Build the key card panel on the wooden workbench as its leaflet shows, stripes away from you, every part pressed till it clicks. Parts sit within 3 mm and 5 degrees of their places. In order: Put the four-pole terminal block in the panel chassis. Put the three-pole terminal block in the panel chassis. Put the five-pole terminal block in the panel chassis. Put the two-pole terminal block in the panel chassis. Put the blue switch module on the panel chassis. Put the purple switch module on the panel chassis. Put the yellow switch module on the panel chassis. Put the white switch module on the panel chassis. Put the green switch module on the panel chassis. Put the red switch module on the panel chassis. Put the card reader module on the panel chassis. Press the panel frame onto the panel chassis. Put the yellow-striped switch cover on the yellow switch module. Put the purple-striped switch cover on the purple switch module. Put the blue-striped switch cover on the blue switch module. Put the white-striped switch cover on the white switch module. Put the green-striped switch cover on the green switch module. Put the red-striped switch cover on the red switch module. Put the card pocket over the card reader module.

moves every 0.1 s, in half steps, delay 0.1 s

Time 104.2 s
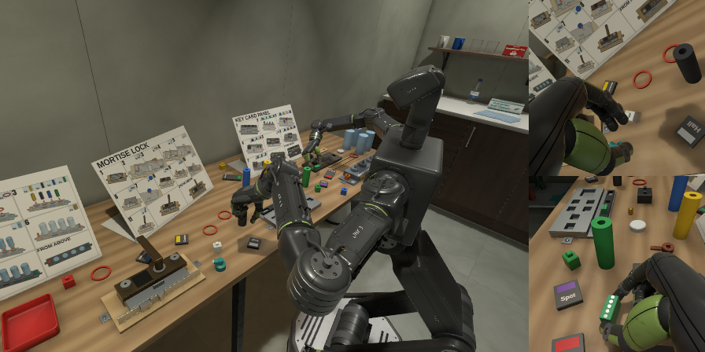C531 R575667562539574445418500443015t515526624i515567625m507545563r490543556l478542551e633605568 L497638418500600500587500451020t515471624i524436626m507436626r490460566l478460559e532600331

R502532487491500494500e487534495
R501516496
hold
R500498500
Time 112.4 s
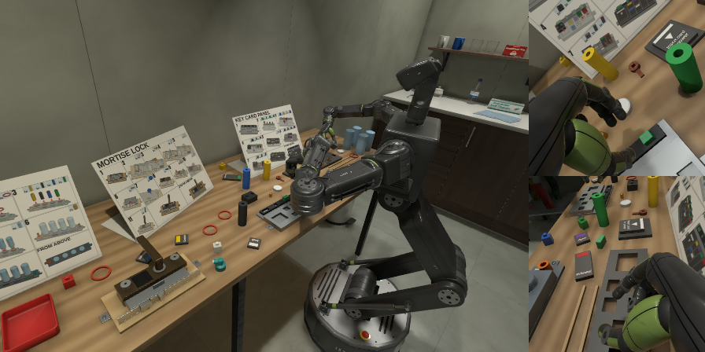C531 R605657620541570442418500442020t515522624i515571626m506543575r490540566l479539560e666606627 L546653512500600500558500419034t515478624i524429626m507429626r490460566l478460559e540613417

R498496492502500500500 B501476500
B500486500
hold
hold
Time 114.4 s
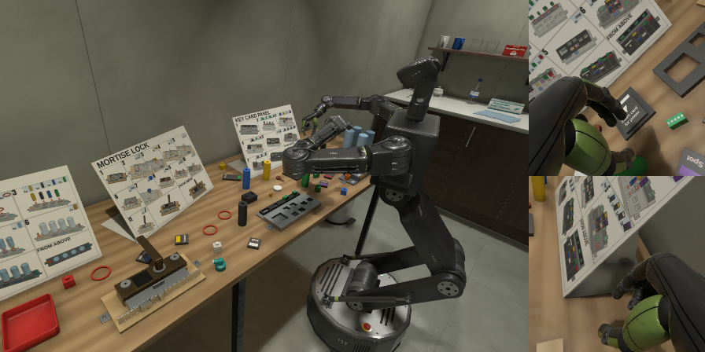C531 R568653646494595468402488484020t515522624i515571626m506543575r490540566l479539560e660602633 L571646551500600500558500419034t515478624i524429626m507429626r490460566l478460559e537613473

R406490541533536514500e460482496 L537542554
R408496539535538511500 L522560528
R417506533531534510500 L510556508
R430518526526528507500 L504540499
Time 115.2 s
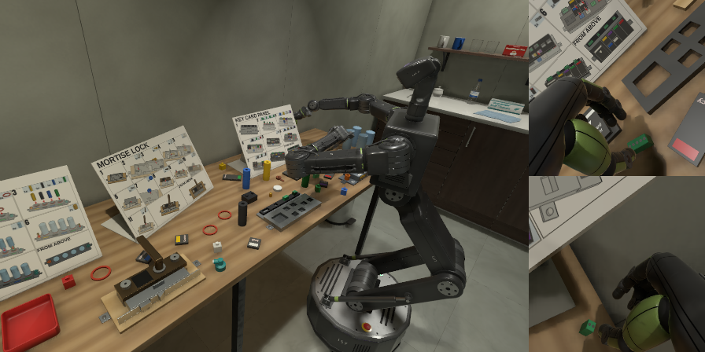C531 R542659659480598502403479513020t515522624i515572626m506543575r490540566l479539560e645601631 L576660559500600500558500419034t515478624i524429626m507429626r490460566l478460559e541622481

hold
hold
hold
R502496498
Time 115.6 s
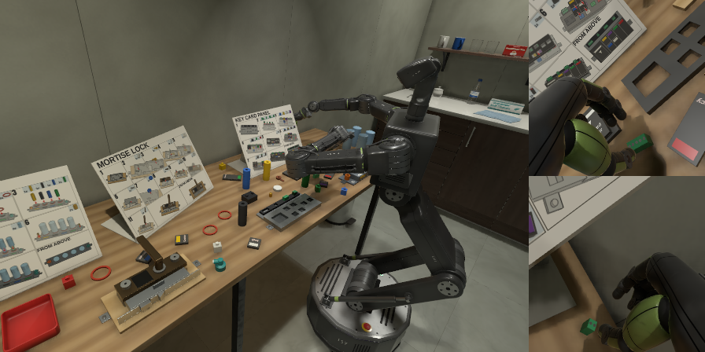C531 R542660659479598502403479513020t515522624i515572626m506543575r490540566l479539560e645601631 L576660559500600500558500419034t515478624i524429626m507429626r490460566l478460559e541622481

hold
R504494497
hold
hold
hold
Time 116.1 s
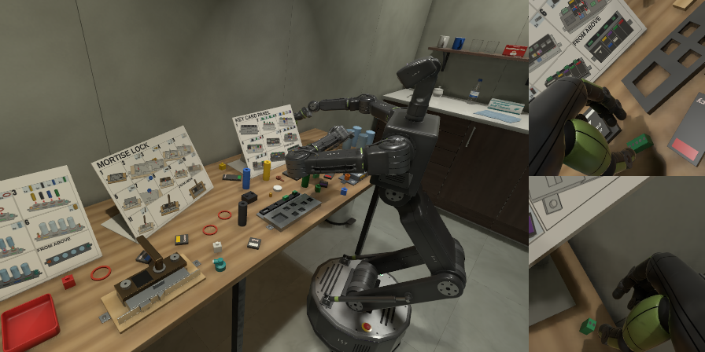C531 R543659659479598503403479513020t515522624i515572626m506543575r490540566l479539560e646601631 L576660559500600500558500419034t515478624i524429626m507429626r490460566l478460559e541622481

R501510496 L499510496500502500500
R501522494502500500500 L499522494
R501530494502498500500 L499530494500502502500e500510492
R501536496t500504500i500496500 L499534496t500496501i500504500m500504500
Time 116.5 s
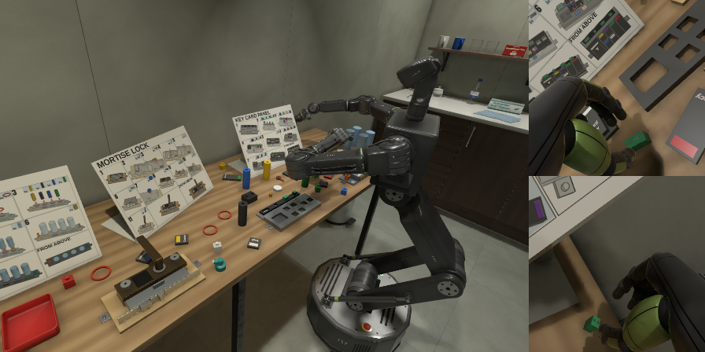C531 R543664659480598503403479512020t515522624i515572626m506543575r490540566l479539560e645603630 L576665559500600500557500418034t515478624i524429626m507429626r490460566l478460559e541623480

R502534498t500506499i500494499m500500499r500500499l500500499 L500534498t501494499i500504499m500503499r500500499
R502528498t500503500i500496500r500499500 L502530498t500497500i500503500m500503500r500499500
R501520496t501507499i501493499r500500499 L502522498t500499500i500501500
R501512496t500499500i500501500m500500501r500500501e493504497 L500512498
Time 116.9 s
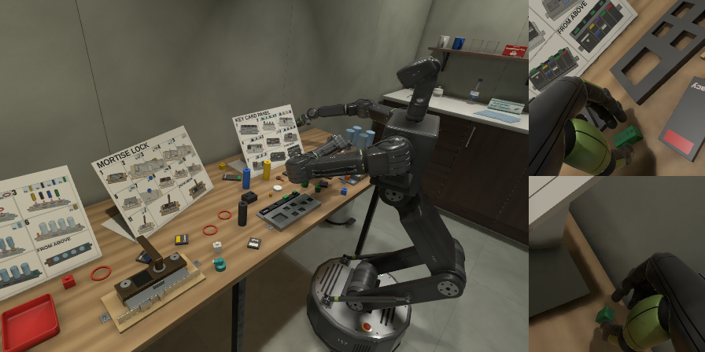C531 R543671659480598503403479512012t515528624i516566625m506543574r490540566l479539559e644608630 L576672559499600500557500418026t515474624i524432626m507432625r490459566l478460559e542627478

R502506498t500499500l500500501 L500506498
Ri499503501 Lr500501500
L501498496
Rt500504500i500496500r500500499 Lt500495500i500506500m500506500
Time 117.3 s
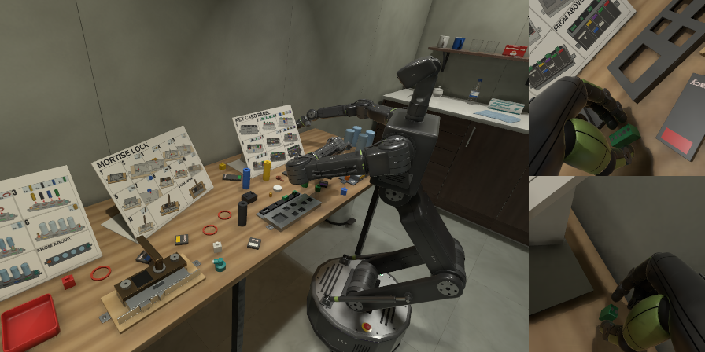C531 R543672659480598503403479512014t515527624i515568626m506543575r490540567l479539560e644608630 L576673559499600500557500418026t515474625i524432626m507433626r490460566l478460559e542628478

Ri500494500
Ri500494500 Lt500495500i500506500m500506500
Rt500503501i500494500 Lt500495500i500506500m500506500
Ri501494500 Lt500495500i500506500m500506500
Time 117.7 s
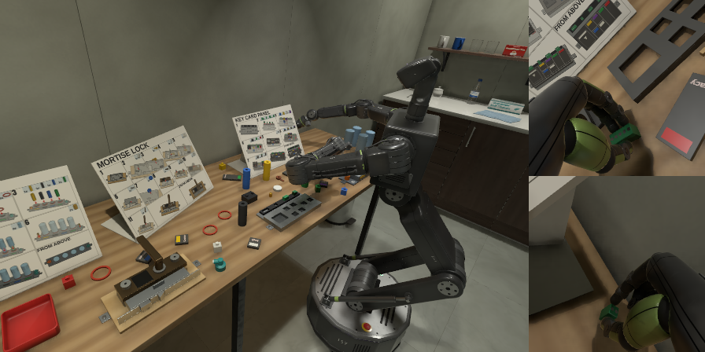C531 R543672659480598503403479512006t515531624i515561626m506543575r490540566l479539560e644608630 L576673559499600500557500418013t515468625i524440626m507440626r490460566l478460559e542627478

Rt500504500i501494500 Lt500495500i500506500m500506500
Rt500506500i501495500 Lt500495498i499503499m499503498
Rt500509497i501492497m500500499l500500499 Lt501486495i498506497m499506496r500499498l501500498
Rt501516494i502484493m500500497r500500497l501500497 Lt502478492i498509496m499509495r500500497
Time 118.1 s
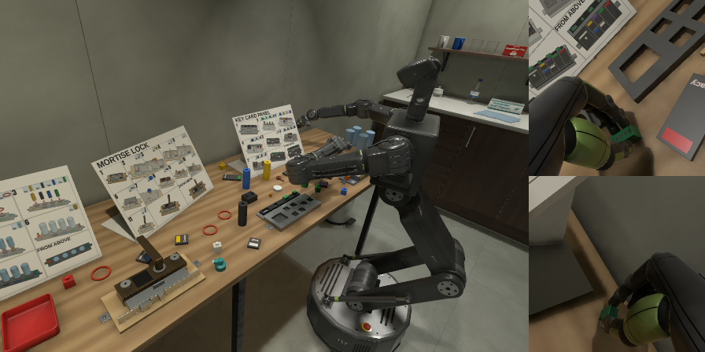C531 R543672659480598503403479512002t515533625i516558627m506543575r490540566l478539560e644607630 L576673559499600500557500418010t515467625i524442626m506442625r490460566l479460559e542627478

Rt502522491i504477489 Lt502477491i498510496m499509495r500500497l501500497
Ri504479491m500500497r500500497l501501497 Li498511496m499510495r500500497
Rt503522492i504479491m500500497r500500497l501500497 Lr500500497l500500498
Rm500500497r500500497l501500498 Lt502479492r500500497l500500498
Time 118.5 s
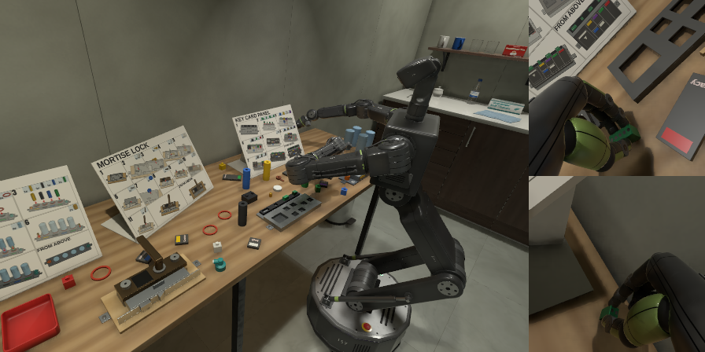C531 R543672659480598503403479512001t515534624i516557625m506543571r490540562l479539556e644608630 L576673559499600500557500418009t515466624i523442626m505442625r490460562l479460556e542627478

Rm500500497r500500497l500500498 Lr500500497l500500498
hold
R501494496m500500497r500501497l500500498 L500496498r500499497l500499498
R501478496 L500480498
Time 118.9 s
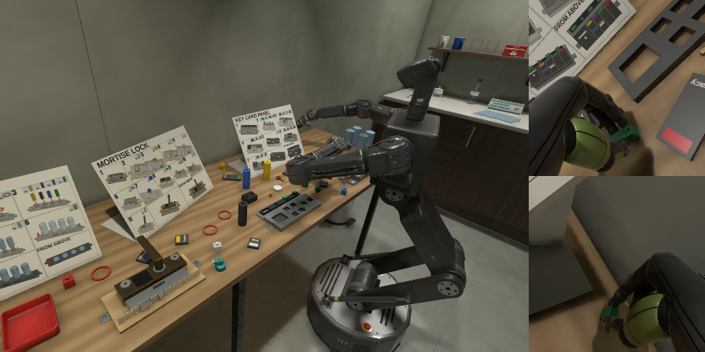C531 R543672659480598503403479512001t515534624i516557625m506544568r490540559l479539554e644607630 L576673559499600500557500418009t515466624i523442626m505442625r490460559l479460553e542627478

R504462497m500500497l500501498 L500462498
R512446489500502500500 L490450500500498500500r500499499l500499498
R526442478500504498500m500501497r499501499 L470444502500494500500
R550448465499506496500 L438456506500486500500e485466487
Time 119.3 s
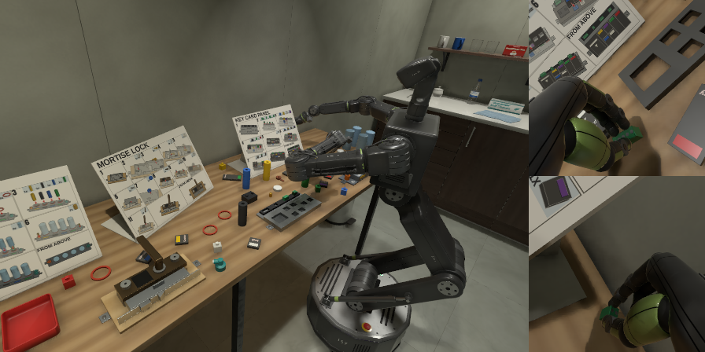C531 R545662657480598503403480514002t515534624i516556625m507544564r490541557l479540552e649600631 L572663559500600500559500419000t515455621i522447624m505449622r490459557l478459551e540622478

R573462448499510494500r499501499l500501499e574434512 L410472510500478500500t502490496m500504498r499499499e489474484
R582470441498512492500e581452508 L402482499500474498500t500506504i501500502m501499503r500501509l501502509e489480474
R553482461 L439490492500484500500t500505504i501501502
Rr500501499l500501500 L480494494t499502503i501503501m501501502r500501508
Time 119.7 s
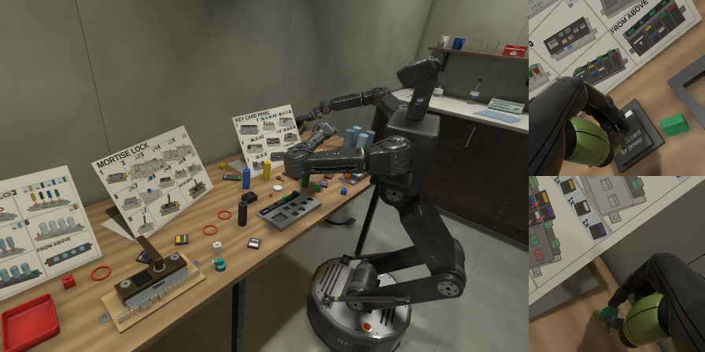C531 R560656648484599505404483520002t515534624i516556625m507545563r490542556l478541551e664590633 L555659560500600500570500429000t515459624i524447626m506448625r490460564l479461558e538618474

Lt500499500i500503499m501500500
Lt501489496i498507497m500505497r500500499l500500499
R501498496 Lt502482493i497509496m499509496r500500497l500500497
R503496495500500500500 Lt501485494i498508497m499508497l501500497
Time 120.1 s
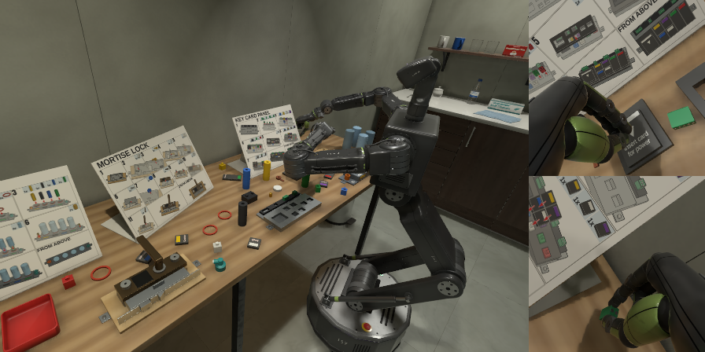C531 R560656647484599504403484520002t515534624i516557625m507545563r490543556l478542551e664591633 L554658560500600500570500429000t515457624i523450625m507450624r490460564l479461558e538618474

L502498498t501494498i500503499m499503499r500500497l501500497
Lt500498499i500502499m500501499r500500497
Lm499501500l500500498
Lt500501500i500497501m499502499
Lt500514503i502483504m498508489
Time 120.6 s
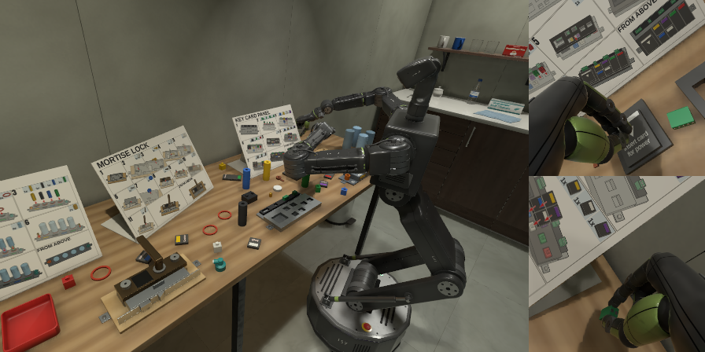C531 R560656647484599504403484520002t515534624i516557625m507545563r490543556l478542551e664591633 L554659560500600500570500429000t515458624i524449625m506450625r490460561l479460555e538618474

Lt500527504i500465504m499513471r500500502l500500501
Rt504522492 Lt499544500i493455499m502507458l500500502
Lt501534498i490463494m501499466l500500503
Lt501527495i493479495m500494480r500500502l500500503
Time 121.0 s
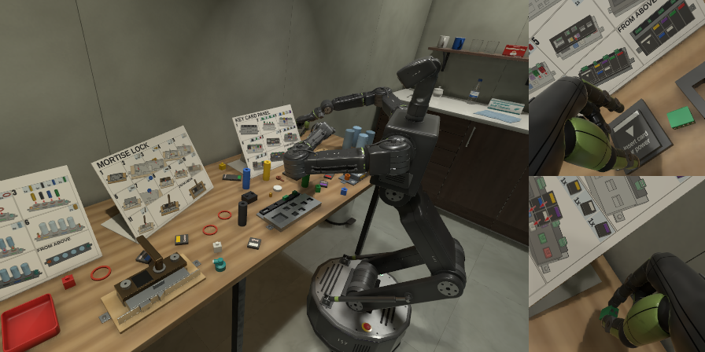C531 R560656647484599504403484520002t515533624i516556625m507545563r490543556l478542551e664591633 L555659560500600500570500429051t515498626i519404627m506460582r490460563l479461557e538618474

Lt500514497i496491497r500500502
Lr500500502l500500502
Lr500500502
hold
L502498498t500494501i500503501
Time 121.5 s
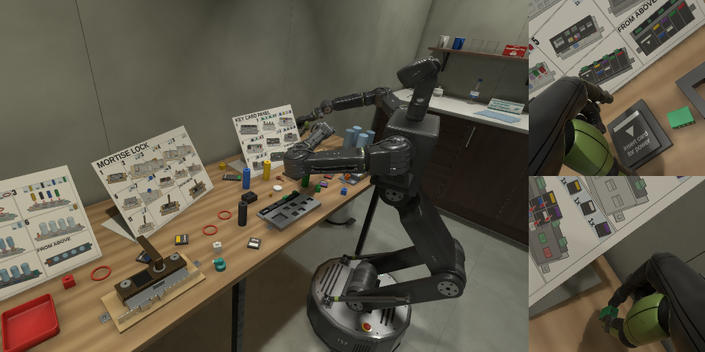C531 R560656647484599504403484520002t516533624i516556625m507545563r490543556l478542551e664591633 L555659560500600500570500429072t515512623i515395624m506457575r490460566l479461560e538618474

L512498510500506500500t500483501i500511501
L526500527500514500500i500511501
L539504543502520500500t500487500i500513500
L547508552502526500500t500486500i500512500
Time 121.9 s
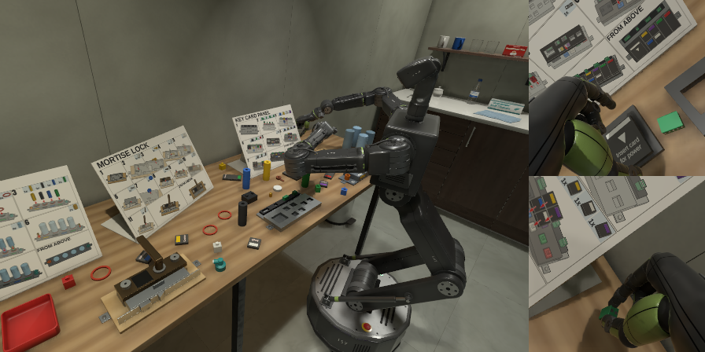C531 R560656647484599504403484520002t516533624i516556625m507545563r490543556l478542551e664591633 L560659566500600500563500423048t515495624i515408625m506457575r490460566l479461560e539618479

L539514541500522500500t500486500i500513500
L523520522500512500500t500493500i500512500
L510516508t500497500i500505500
Lt500498500i500505500
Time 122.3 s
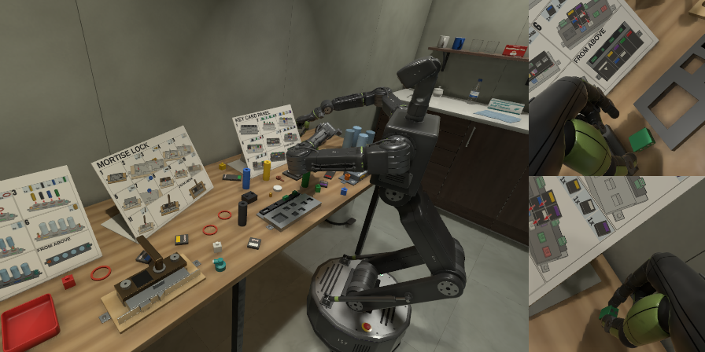C531 R560656648484599504403484520002t516533624i516556625m507545563r490543556l478542551e664591633 L565663573500600499554500416029t515484624i515423625m506457575r490460566l479461560e542621485

L501498496502500500500
Lt501500500i500502500
L502498498t500499500i500501500
L500508500t500495499i500506499m500500499
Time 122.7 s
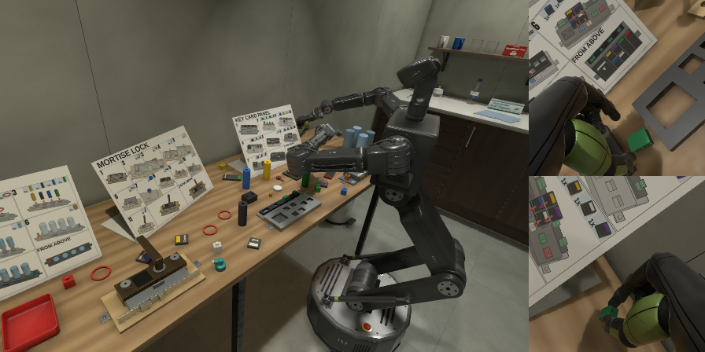C531 R560656647484599504403484520002t516533624i516556625m507545563r490543556l478542551e664591633 L565663572500600500554500416027t515482624i515425625m506457574r490460566l479461560e542621484

L500520500t500499500i500501500m500499500
L500530498m500499500e502510498
L500534498m500500501
L500534498
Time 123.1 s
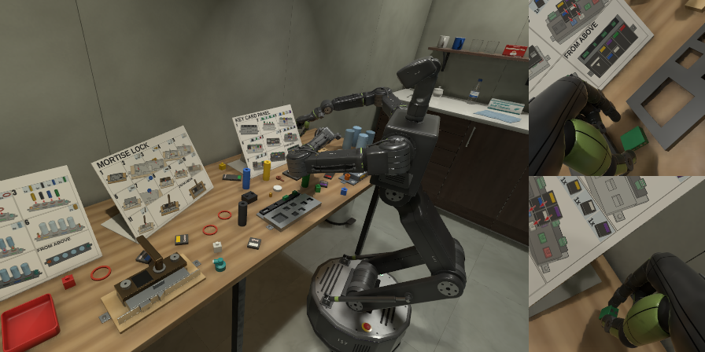C531 R560656647484599504403484520002t516533624i516556625m507545563r490543556l478542551e664591633 L565670573500600500554500416025t515481624i515426625m506456574r490460566l479461560e542623484

L500530498
L502522498
L502516498
hold
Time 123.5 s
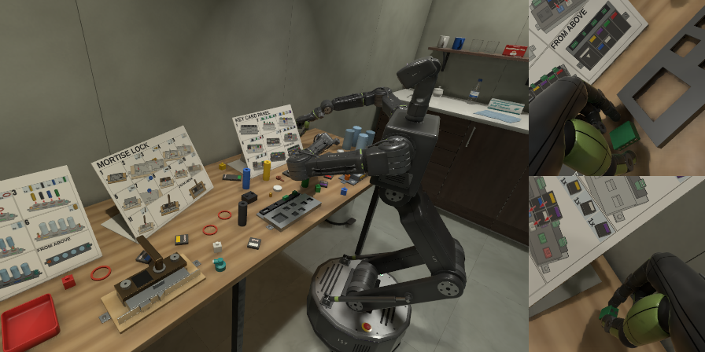C531 R560656647484599504403484520002t516533624i516556625m507545563r490543556l478542551e664591633 L565675573500600500554500416025t515481624i515426625m506457575r490460566l479461560e543627483

L500500498
Lt500496500i500503500
Lt500488500i500512500
L502498498500502500500t500488500
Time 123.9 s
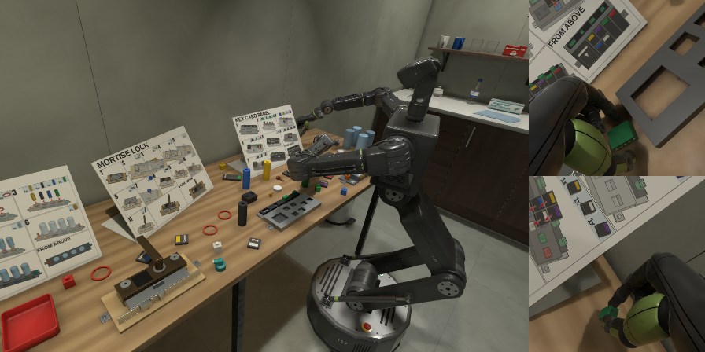C531 R560656647484599504403484520002t516533624i516556625m507545563r490543556l478542551e664591633 L565676573500600500554500416019t515477624i515429626m506457575r490460566l479461560e543627483

Lt500492500
Lt500496499i501506499m500500499
Lt501488496i502513495m500500497r500499498l500500498
Lt502481493i504520492r500500497l501500497
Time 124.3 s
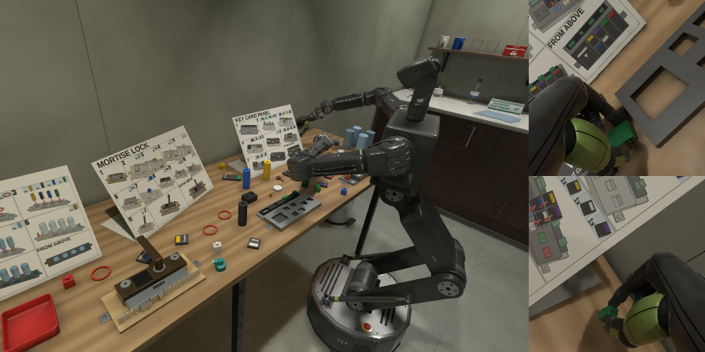C531 R560656647484599504403484520002t516533624i516556625m507545563r490543556l478542551e664591633 L565676573500600500554500416009t515471624i515436625m506457573r490460565l479461559e543627483

Lt502480493i503519493m500500497
Lt502480493m500500497r500500497l501499497
Li502519493m500500497r500500497
Lm500500497l500500498
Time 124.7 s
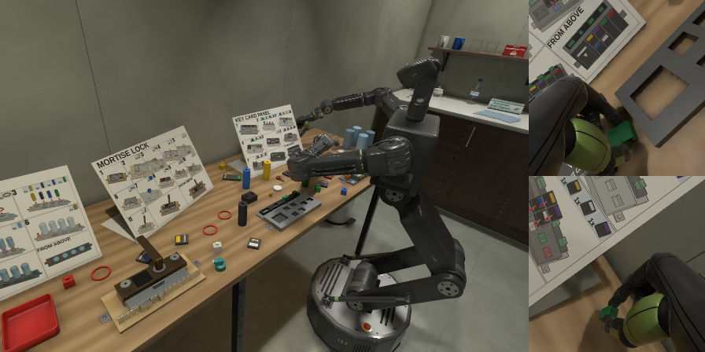C531 R560656647484599504403484520002t516533624i516556625m507545563r490543556l478542551e664591633 L565676573500600500554500416008t515470624i516437625m506456570r491460561l479460555e543627483

L500496498m500500497r500500497l500500498
R514494487 L500482498
R530490476500500498500 L499464496m500500497r499499497l500499498
R546484456 L491452484500496500500
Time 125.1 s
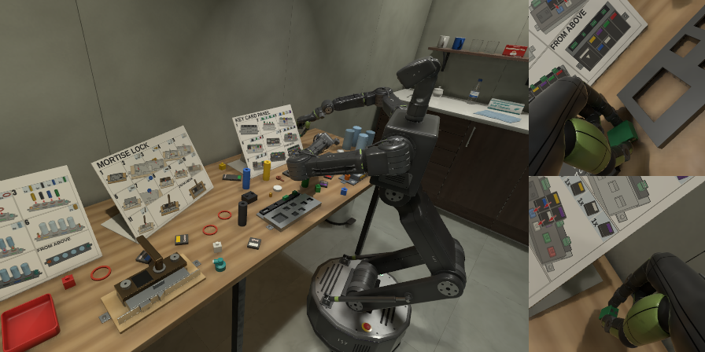C531 R563655645485599504403484520002t516534624i516556625m507545563r490543556l478542551e668591633 L565672573500600500554500416008t515470624i516437625m506456566r490460558l479460553e543625483

R552480436497500496500 L479448466500490500500m500500497l500499498
R535480420497500495500 L460452443500482500500e478472453
R508484407498500492500 L444464424500476500500m500499498r500499499e478478431
R477492405498500490500 L433472413500474500500e482482420
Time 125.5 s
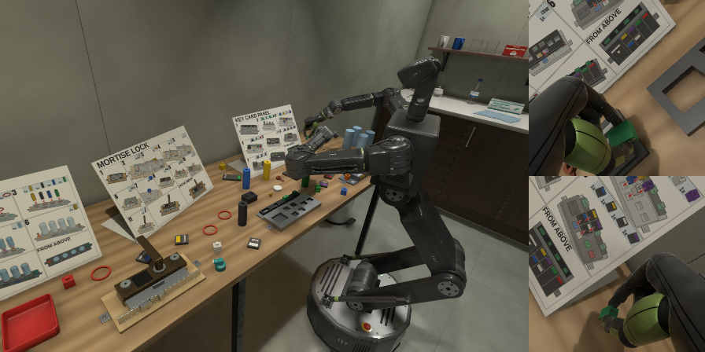C531 R570652629488599503403488521002t516534624i516556625m507545563r490543556l478542551e674590633 L557662562500600500564501423008t515470624i515437625m507456563r490459557l478459551e538620473

R453500411498498490500 L435474411500474498500e485480415
R443504418498498490500 L437474413500472498500r500498499
R441502422498500490500e403476485 L437474413498472500500
R445500428498500492500e408478480 L441474418498474500500
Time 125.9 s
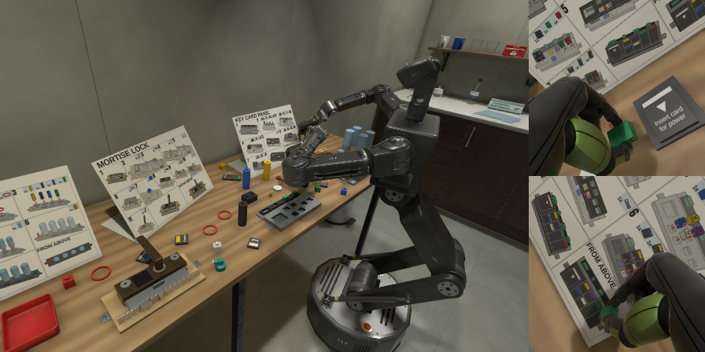C531 R558653611496600501402496520002t516533624i516556625m507545563r490543556l478542551e655585631 L542657542500600500579500438009t515470624i515437625m506455563r490457556l478458551e536616454

R448498435499500494500e418488478 L446476423500478500500
R461500449499498494500e437492480 L459480439500482500500
R472500465 L471486457498486500500
R486500482 L485492478
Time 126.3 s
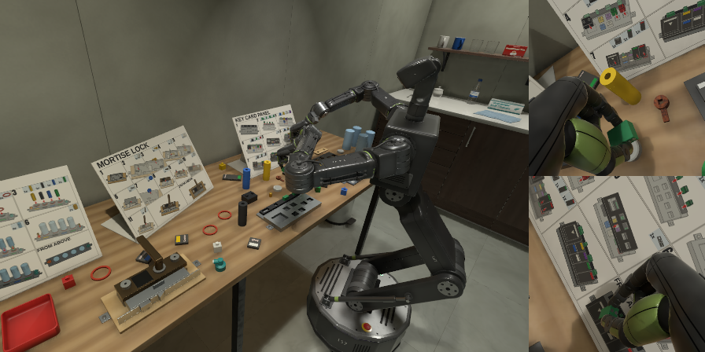C531 R549653599500600500402500520002t516533624i516556625m507545563r490543556l478542551e641583627 L532653529500600501587500450009t515470624i515437625m506455563r490457556l478458551e537613442

R497498495 L496496493
L500498500500500502500
R502496500500500500500 L502498500
hold
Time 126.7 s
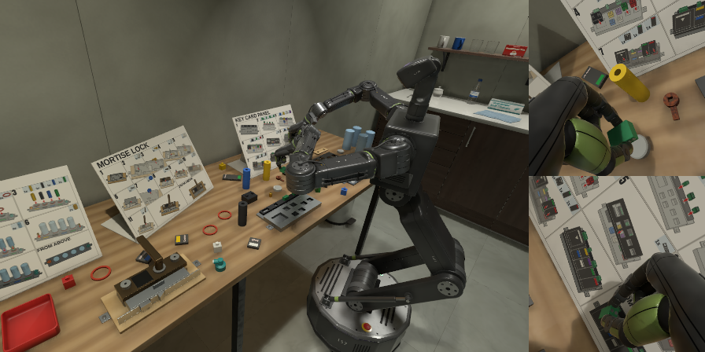C531 R549653599500600500402500520002t516533624i516556625m507545563r490543556l478542551e640583627 L531653528500600500587500451009t515470624i515437625m506455563r490457556l478458551e537613440

hold
R502498498t504523492i503480492
hold
L502498502
